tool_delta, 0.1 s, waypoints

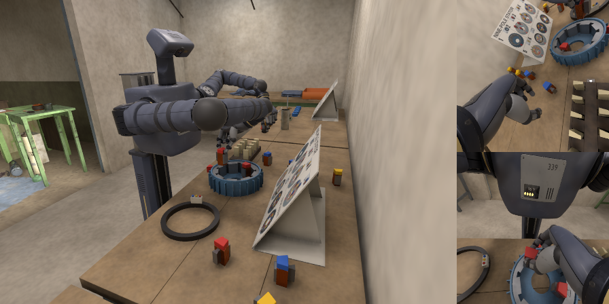R -34 332 893, -37 87 -34, -72 -4 69, 10, tips 16 29 124, 15 64 125, 6 45 63, -10 43 56, -22 42 51. L 176 337 1191, 1 100 -1, -28 1 96, 18, tips 15 -24 124, 15 -70 125, 7 -43 74, -10 -40 66, -21 -39 59. Base. Camera 505, -1 36 93, 100 4 0

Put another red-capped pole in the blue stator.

R467529491514501475490t502520493i504480493m500500500r500499500l500500500 L501500501500500500501t500500500i500500500m500500500r500500499l500500499 B500500500
